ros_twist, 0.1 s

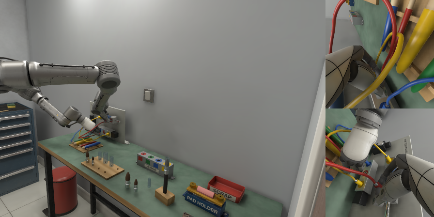R 710 -42 169, 47 -10 -88, 21 98 0, 2, tips 18 38 121, 19 63 123, 7 49 67, -11 47 60. L 689 37 60, 73 11 -68, -2 99 13, 2, tips 18 -37 121, 19 -62 124, 7 -49 68, -11 -47 60. Base. Camera -88 -1095 567, 79 58 -22, 60 -80 6

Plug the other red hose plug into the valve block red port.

right_twist: {linear: {x: 0.000, y: 0.000, z: 0.000}, angular: {x: 0.00, y: 0.00, z: 0.00}}
right_gripper: {position: 0.000}
right_thumb: {thumb_x: 0.000, thumb_y: 0.000, thumb_z: 0.000}
right_index: {index_x: 0.000, index_y: 0.000, index_z: 0.000}
right_middle: {middle_x: 0.000, middle_y: 0.000, middle_z: 0.000}
right_ring: {ring_x: 0.000, ring_y: 0.000, ring_z: 0.000}
left_twist: {linear: {x: 0.000, y: 0.000, z: 0.000}, angular: {x: 0.00, y: 0.00, z: 0.00}}
left_gripper: {position: 0.000}
left_thumb: {thumb_x: 0.000, thumb_y: 0.010, thumb_z: 0.009}
left_index: {index_x: 0.000, index_y: 0.000, index_z: 0.000}
left_middle: {middle_x: 0.000, middle_y: 0.000, middle_z: 0.000}
left_ring: {ring_x: 0.000, ring_y: 0.000, ring_z: 0.000}
cmd_vel: {linear: {x: 0.000, y: 0.000}, angular: {z: 0.00}}
